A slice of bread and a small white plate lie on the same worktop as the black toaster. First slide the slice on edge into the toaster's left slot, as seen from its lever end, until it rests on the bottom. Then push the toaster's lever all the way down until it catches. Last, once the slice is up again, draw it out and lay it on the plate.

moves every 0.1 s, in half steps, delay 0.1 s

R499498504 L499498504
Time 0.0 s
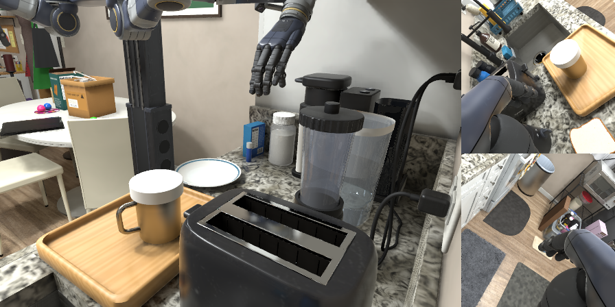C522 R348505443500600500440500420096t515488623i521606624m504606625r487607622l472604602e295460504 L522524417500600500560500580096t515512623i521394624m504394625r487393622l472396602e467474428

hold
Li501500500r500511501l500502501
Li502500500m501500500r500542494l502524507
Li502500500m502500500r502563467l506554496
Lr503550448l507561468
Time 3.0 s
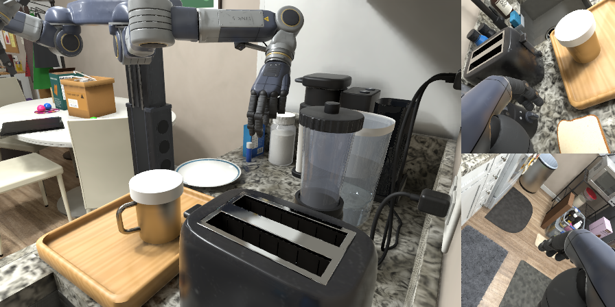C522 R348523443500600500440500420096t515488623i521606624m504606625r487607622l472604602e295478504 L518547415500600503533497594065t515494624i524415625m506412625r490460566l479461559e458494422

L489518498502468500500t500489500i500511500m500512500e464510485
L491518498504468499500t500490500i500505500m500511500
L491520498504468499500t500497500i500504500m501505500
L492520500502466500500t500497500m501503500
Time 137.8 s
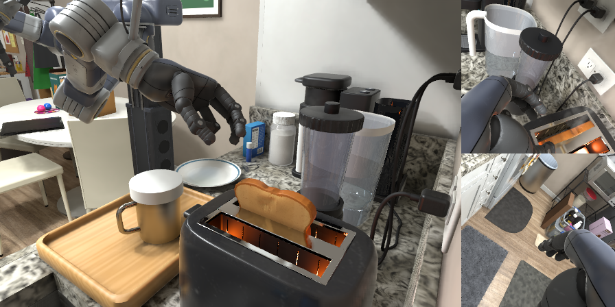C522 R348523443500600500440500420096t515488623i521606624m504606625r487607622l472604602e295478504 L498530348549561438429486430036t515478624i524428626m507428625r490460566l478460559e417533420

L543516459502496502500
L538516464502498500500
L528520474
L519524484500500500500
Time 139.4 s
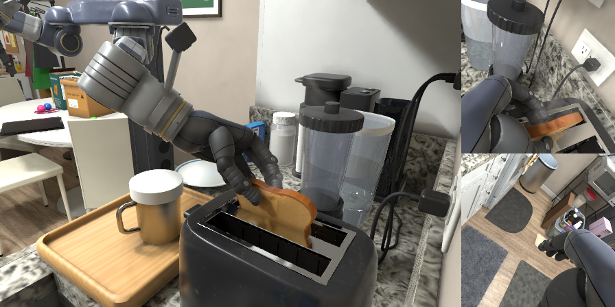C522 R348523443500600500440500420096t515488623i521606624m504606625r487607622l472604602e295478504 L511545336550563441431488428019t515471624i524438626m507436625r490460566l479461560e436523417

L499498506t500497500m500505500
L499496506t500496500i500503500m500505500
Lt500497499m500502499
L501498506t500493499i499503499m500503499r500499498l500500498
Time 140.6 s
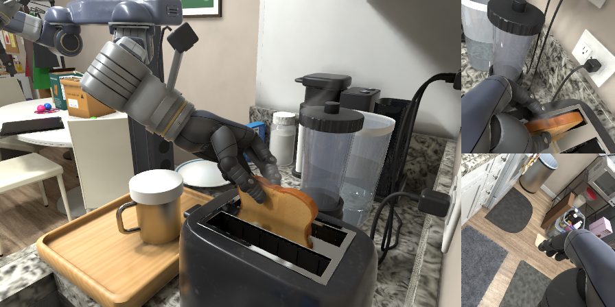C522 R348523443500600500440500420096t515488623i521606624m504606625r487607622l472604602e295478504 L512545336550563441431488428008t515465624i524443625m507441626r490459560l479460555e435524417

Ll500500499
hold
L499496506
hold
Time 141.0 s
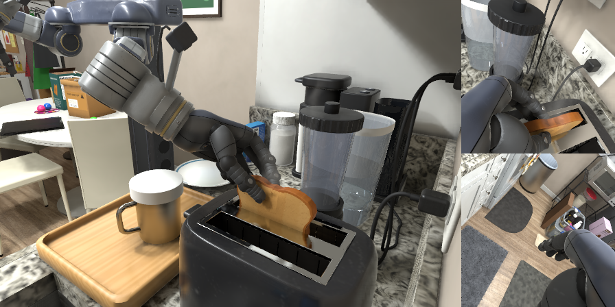C522 R348523443500600500440500420096t515488623i521606624m504606625r487607622l472604602e295478504 L511545336550563441431488428008t515465624i524443625m507441626r490459560l478460554e435524417

hold
hold
L502480508
L504460509
L504452511
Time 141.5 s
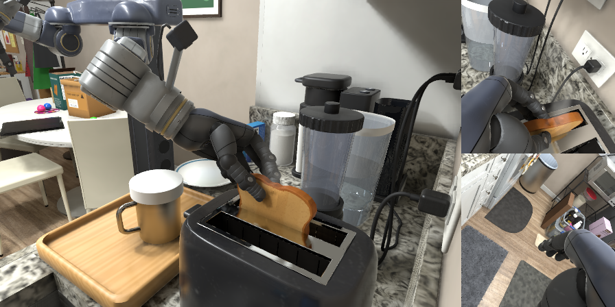C522 R348523443500600500440500420096t515488623i521606624m504606625r487607622l472604602e295478504 L512542337550563441431488428008t515465624i524443625m507441626r490459560l478460554e435523417

L503454514
L500450510
L497444507e509474496
L494446509
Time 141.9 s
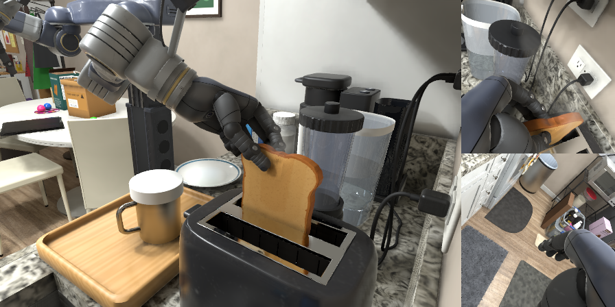C522 R348523443500600500440500420096t515488623i521606624m504606625r487607622l472604602e295478504 L512533338550563441431487428008t515465624i524443625m507441626r490459560l478460554e434520416

L489452514502498500500
L469468530504496497500
L450482546504494497500
L439494553506492497500
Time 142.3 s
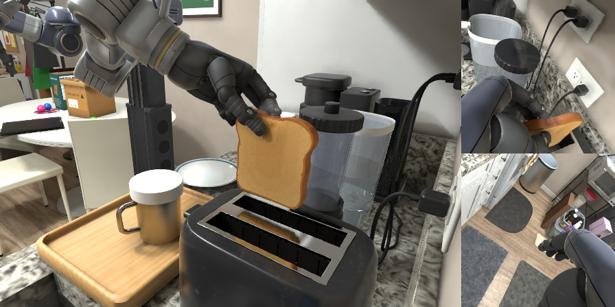C522 R348523443500600500440500420096t515488623i521606624m504606625r487607622l472604602e295478504 L508524343552564443433489427008t515465624i524443625m507441626r490459560l478460554e428521416

L437494555505492495500
L439496555505492495500
L445496553506492497500
L466498535504494497500
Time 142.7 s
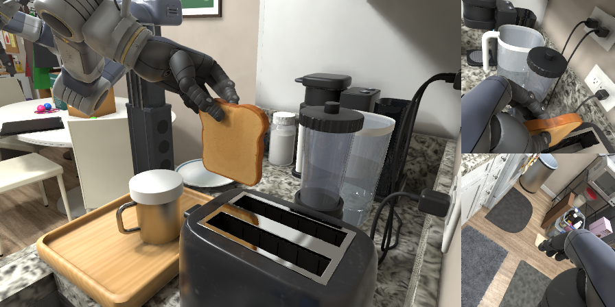C522 R348523443500600500440500420096t515488623i521606624m504606625r487607622l472604602e295478504 L496523353556564448436493423008t515465624i524443625m507441626r490459560l478460554e418528418

hold
hold
hold
hold
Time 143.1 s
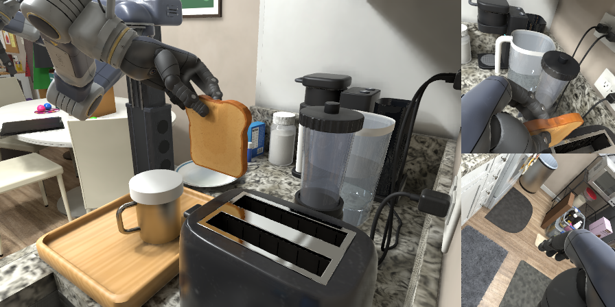C522 R348523443500600500440500420096t515488623i521606624m504606625r487607622l472604602e296478504 L492523357558564450438495422008t515465624i524443625m507441626r490459560l478460554e415531420

hold
hold
L493510546502494500500e492532514
L489522590502488500500
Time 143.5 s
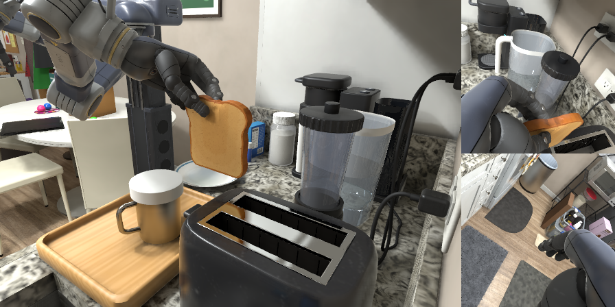C522 R348523443500600500440500420096t515488623i521606624m504606625r487607622l472604602e296478504 L492523357558564450438495422008t515465624i524443625m507441626r490459560l478460554e415531420

L488526604502488498500
L486526605502488498500
L486526605502486500500
L488526604502486500500
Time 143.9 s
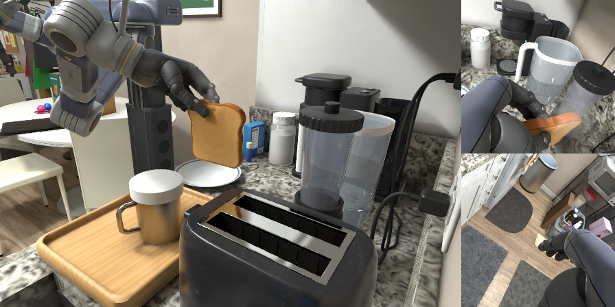C522 R348523443500600500440500420096t515488623i521606624m504606625r487607622l472604602e296478504 L490529377563564456445497417008t515465624i524443625m507441626r490459560l478460554e409545428

L490528604504486499500e488558545
L488530604504486499500e493556548
L487530602502488500500e492554554
L487532602502488500500e491550559
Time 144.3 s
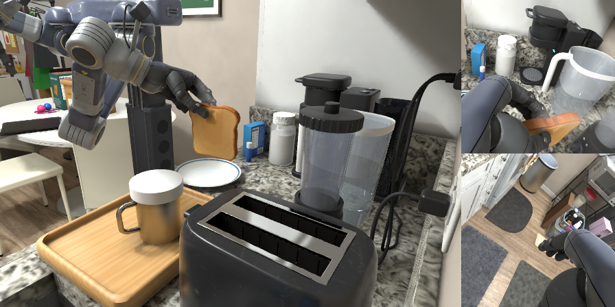C522 R348523443500600500440500420096t515488623i521606624m504606625r487607622l472604602e296478504 L488536402568564464454499411008t515465624i524443625m507441626r490459560l478460554e406560441

L489536600504488499500e479542561
L489540598504488499500e480542567
L489542598502488500500e486542572
L489544598502490500500e478536578
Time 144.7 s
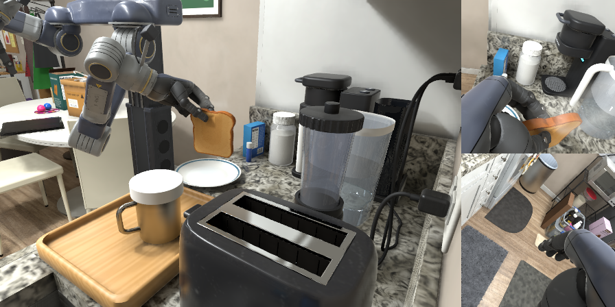C522 R348523443500600500440500420096t515488623i521606624m504606625r487607622l472604602e296478503 L486543421570564470460501408008t515465624i524443625m507441626r490459560l478460554e404568452

L488546596502490500500e471528583
L488544594502490500500e476522588
L489540588502490500500e487520588
L489538582502490502500e502518591
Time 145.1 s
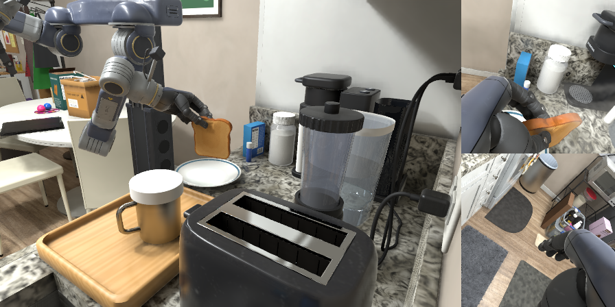C522 R348523443500600500440500420096t515488623i521606624m504606625r487607622l472604602e296478503 L484553442573564475467502406008t515465624i524443625m507441626r490459560l478460554e400575471

L492536573502492502500e505512587
L494532564502494502500e473494569
L493532558504494501500e430468546
L489536537510500500500e426460541
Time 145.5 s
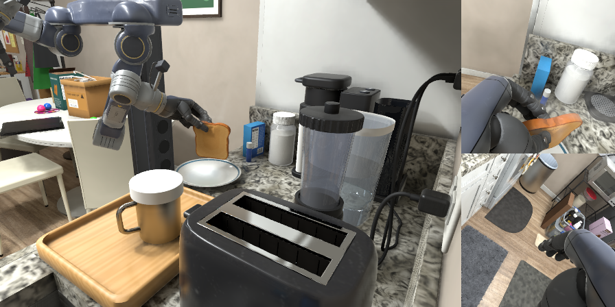C522 R348523443500600500440500420096t515488623i521606624m504606625r487607622l472604602e296478503 L483562460574564480472503404008t515465624i524443625m507441626r490459560l478460554e394575493

L487542509518510499500e451468540
L491540487524516499500e476484531
L493534475527518501500e494494520
L494528469529518501500e504500511
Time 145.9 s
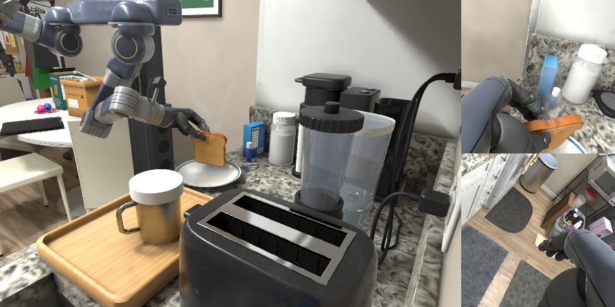C522 R347523443500600500440500420096t515488623i521606624m504606625r487607622l472604602e296478503 L481569461574565483466515407008t515465624i524443625m507441626r490459560l478460554e387571499

L493524467531518502500
L493522467531518504500
L494522469531516504500
L495522473532516506500
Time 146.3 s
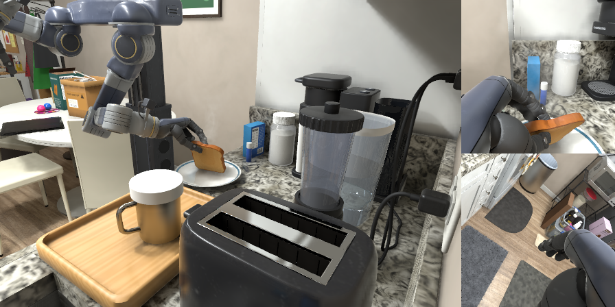C522 R348523443500600500440500420096t515488623i521606624m504606625r487607622l472604602e296478503 L479576453571570490452537420008t515465624i524443625m507441626r490459560l478460554e389572500

L495524474530516508500e513508495
L497528476531514510500e515510495
L497530476531514510500e514510489
L498530480531512510500e512508488
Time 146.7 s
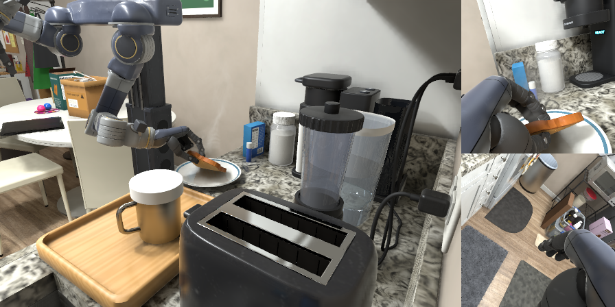C522 R348523443500600500440500420096t515488623i521606624m504606625r487607622l472604602e296478503 L478582447566575500442551437008t515465624i524443625m507441626r490459560l478460554e392573498

L497530484531510510500e511508486
L497530486531506510500e513508483
L500530488529506511500e513508483
L500520492520504506500
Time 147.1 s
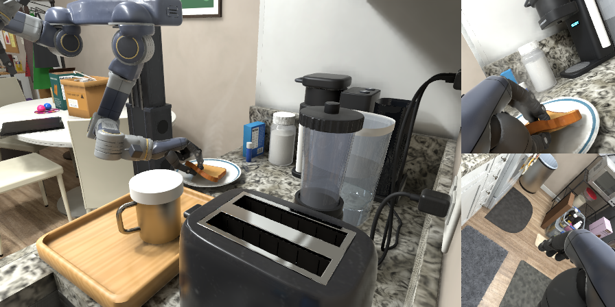C522 R348523443500600500440500420096t515488623i521606624m504606625r487607622l472604602e296478504 L477589444561578514434560455008t515465624i524443625m507441625r490459560l478460554e395575495

hold
hold
hold
hold
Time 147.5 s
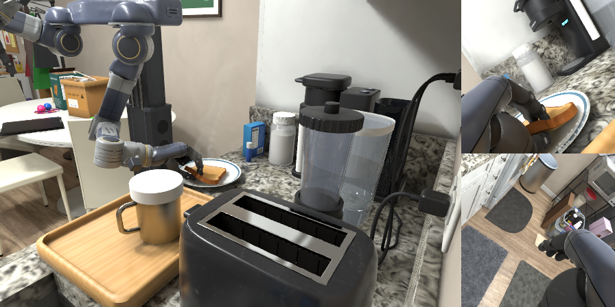C522 R348523443500600500440500420096t515488623i521606624m504606625r487607622l472604602e296478503 L477591443560578518433562459008t515465624i524444625m507441625r490459560l478460554e395576494

L500502502
L500504500
hold
hold
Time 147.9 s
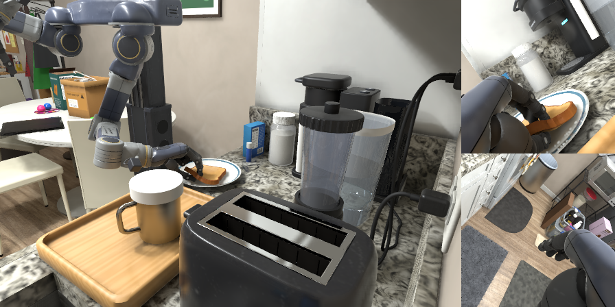C522 R348523443500600500440500420096t515488623i521606624m504606625r487607622l472604602e296478504 L477591443560578518433562459008t515465624i524444625m507441625r490459560l478460554e395576494

L502498502
L504496501t501497499i499501499m499501499r500500501l500500501
L504496501t500501500i500497500m499498500r500500502l501501502
L504496497t500504500i500494500m500496500r500500504l501502503
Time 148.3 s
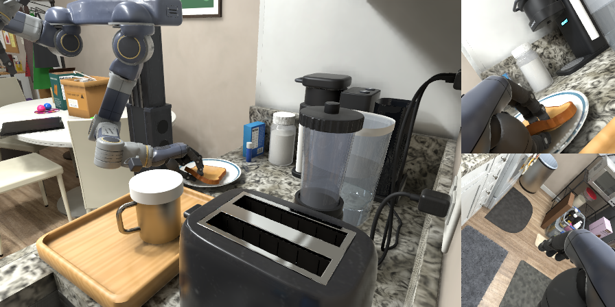C522 R348523443500600500440500420096t515488623i521606624m504606625r487607622l472604602e296478504 L477591443560578518433562459009t515466624i523443625m506441625r490459561l479460555e395576494

L500494490t500506500i500492500m500493500l501502503
L497492484
L494488481t500507500i500494500m500493500r500500502l500500502
L494482479i500495501
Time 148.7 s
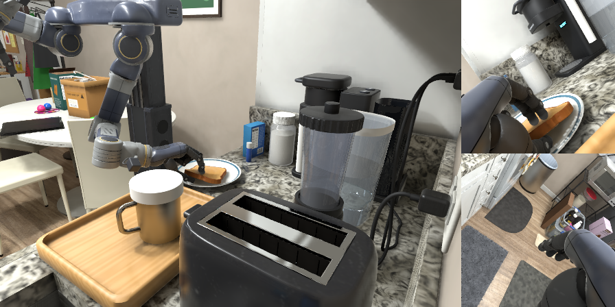C522 R348523443500600500440500420096t515488623i521606624m504606625r487607622l472604602e296478504 L477589439560578518433562459022t515471624i524434625m506434625r490459564l479462558e396576490

L495470483t501509501i500494501m500495501e500498478
L496454489t501509500m500497500r500501501l500499501e496496478
L500438490499500504500t500506500i500495500m500495500e486490468
L504426489496500509500t500502500m500497500
